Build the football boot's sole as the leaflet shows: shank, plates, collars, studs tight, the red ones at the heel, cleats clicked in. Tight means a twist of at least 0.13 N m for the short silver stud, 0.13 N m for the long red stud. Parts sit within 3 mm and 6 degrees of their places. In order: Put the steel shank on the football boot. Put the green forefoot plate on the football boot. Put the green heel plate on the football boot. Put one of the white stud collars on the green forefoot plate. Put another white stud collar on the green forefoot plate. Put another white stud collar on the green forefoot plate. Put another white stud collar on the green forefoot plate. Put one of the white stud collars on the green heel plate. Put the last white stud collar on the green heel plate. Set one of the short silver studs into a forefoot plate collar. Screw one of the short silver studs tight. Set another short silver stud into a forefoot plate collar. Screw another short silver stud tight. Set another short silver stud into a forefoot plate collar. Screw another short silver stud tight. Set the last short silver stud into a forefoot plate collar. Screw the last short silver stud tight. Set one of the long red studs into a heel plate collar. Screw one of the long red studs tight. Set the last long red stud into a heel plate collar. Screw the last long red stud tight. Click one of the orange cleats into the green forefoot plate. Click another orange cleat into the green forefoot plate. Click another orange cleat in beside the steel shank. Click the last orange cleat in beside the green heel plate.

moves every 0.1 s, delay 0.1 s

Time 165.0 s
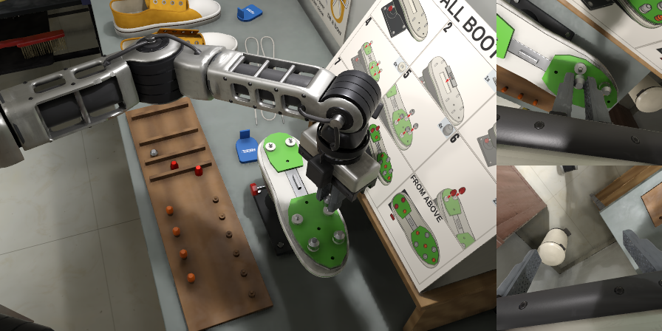C552 R465634272500600500509500600110e443593205 L533672364500600500562500421015e469631395

hold
hold
L501501501
L502503502
L502505501
L502505501
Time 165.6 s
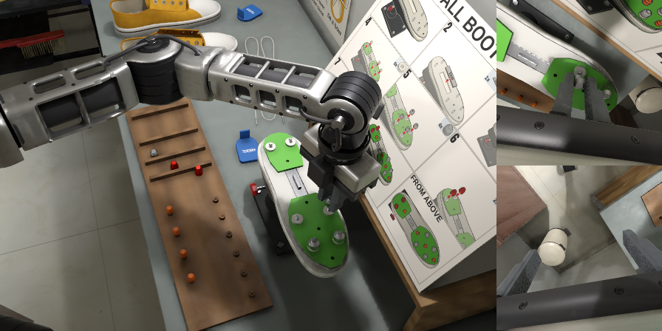C552 R465634272500600500509500600110e443593205 L534673365500600500561500421015e469632395

L501505501
L500505500
L500505500
L500505500
L500505500
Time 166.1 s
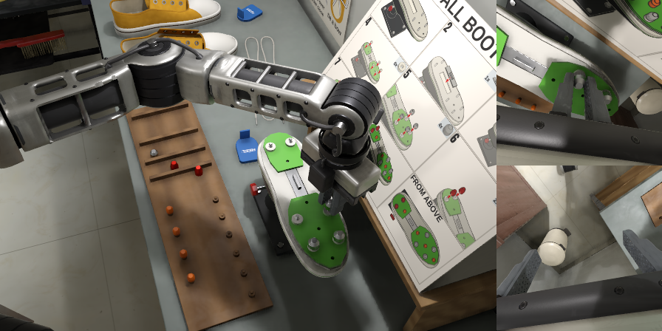C552 R465634272500600500509500600110e443593205 L534676365500600500561500421015e469633394

L500505500
hold
hold
L500502500500512500500
L500502500500525500500
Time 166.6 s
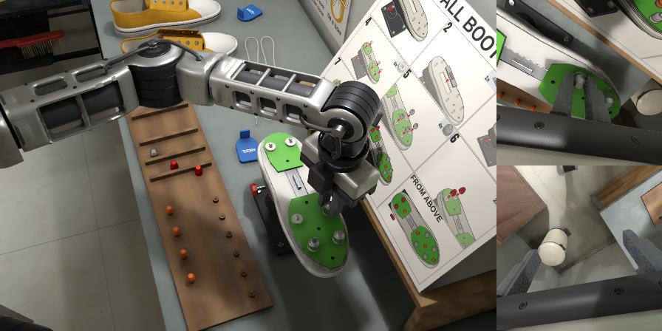C552 R465634272500600500509500600110e443593205 L534677365500600500559500420015e469633395

L500501500500538500500
L500501500500548500500
L500501500500552500500
L500501500500553500500
L500501500501553500500
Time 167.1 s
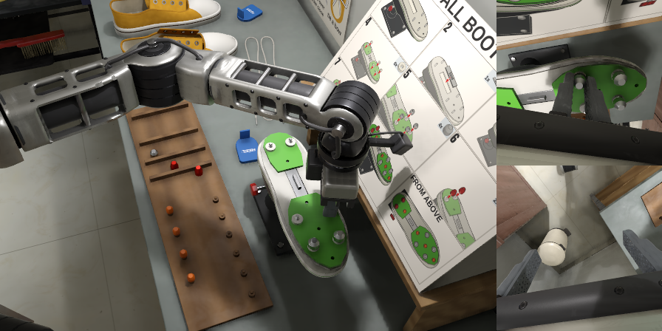C552 R465634272500600500509500600110e443593205 L534677365500600500481500402015e469633395

L500501500501553500500
L500501500500553500500
L500501500500553500500
L500500500500553500500
L500500500500554500500
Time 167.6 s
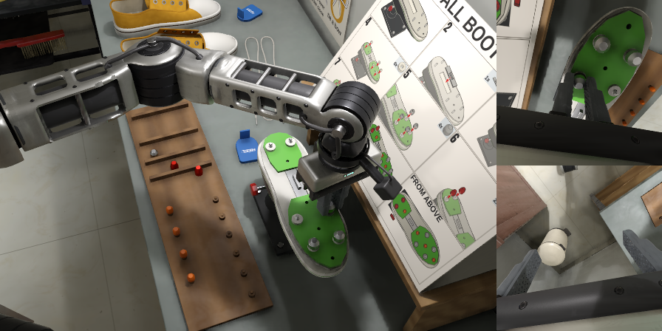C552 R465634272500600500509500600110e443593205 L534677365500600500407500464015e469632395

L500500500500554500500
L500500500500553500500
L500500500500552500500
L500500500500553501500
L500500500500553501500
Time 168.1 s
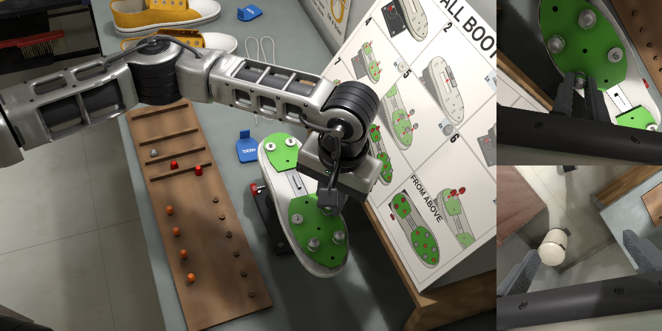C552 R465634272500600500509500600110e443593205 L534677365500600500421500561015e469632395

L500500499500553500500
L500500499500553500500
L500500499500551500500
L500500500500542500500
L500500500500531500510
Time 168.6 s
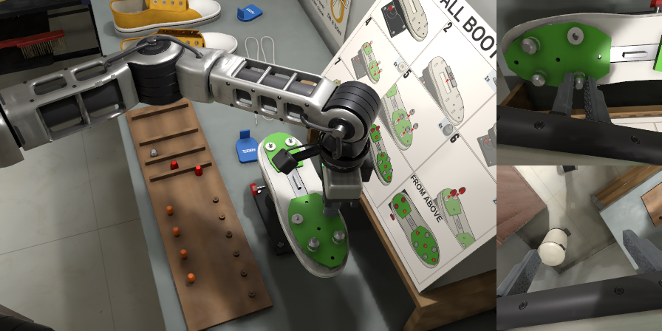C552 R465634272500600500509500600110e443593205 L534677365500600500506500600015e469632395

L500500500500516500507
L500500500500505500500
hold
L500500500500497500500
L500500500500487500500
